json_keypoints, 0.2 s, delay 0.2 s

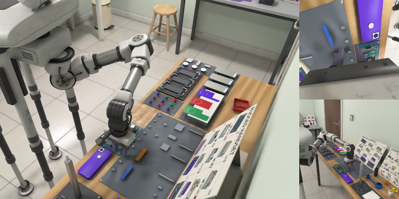R 599 -171 51, -1 1 -100, -99 16 1, 32. Base. Camera 918 -726 870, -26 71 -65, 93 37 3
{"arm": {"points": [599.7, -172.0, 171.0, 624.8, -175.6, 50.8, 573.1, -167.0, 51.2]}, "base": [0.0, 0.0, 0.000]}

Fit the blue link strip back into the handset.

{"arm": {"points": [643.5, -218.5, 158.1, 664.2, -221.6, 38.1, 622.6, -214.6, 38.1]}, "base": [-0.2, -0.2, 0.000]}
